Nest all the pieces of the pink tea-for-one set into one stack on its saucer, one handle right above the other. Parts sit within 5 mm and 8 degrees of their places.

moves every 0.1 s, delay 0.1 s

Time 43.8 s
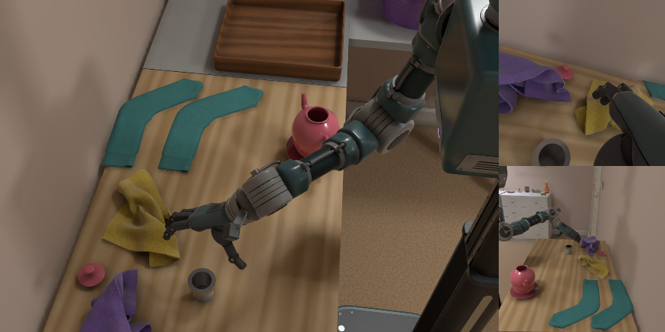C550 R477752405487596474410500544096t515464606i521629607m504630608r488631605l469625583e571716460

hold
hold
hold
Rt500501502i500498503m500499501r500499500
Rt500507508i501490509m501494506r499480508l500494507
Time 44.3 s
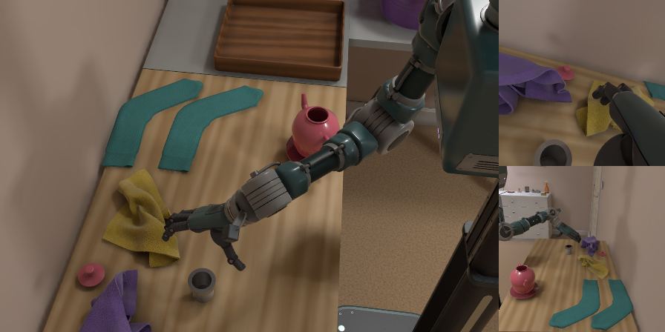C550 R477752405487596474410500544096t515465607i521628609m504630609r488630605l469625583e571716460

Rt500515513i502484514m502486512r500437505l503467521
Rt498519513i502481513m502484513r502417475l507429511
R501499499t501516509m502483511r503436456l509424475
Rt500510504i500491504m501488506r503473462l506452456
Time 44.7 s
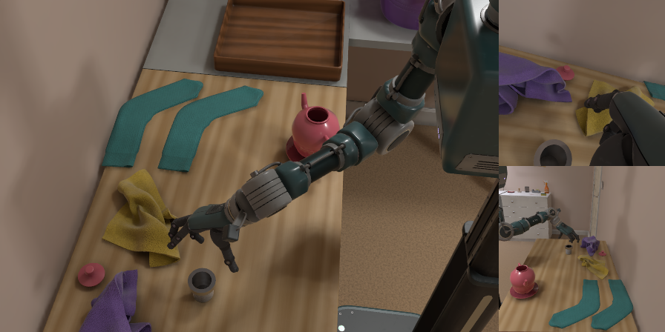C550 R477752405487596474410500544096t515483621i524609623m506613622r489545586l476553595e571716460

Ri500497501r501495484l503485469
hold
R500501498t500508502i500498501m500497501r500500496l500500495
R499509494t500511502i500493501m500492500r500500496l500501496
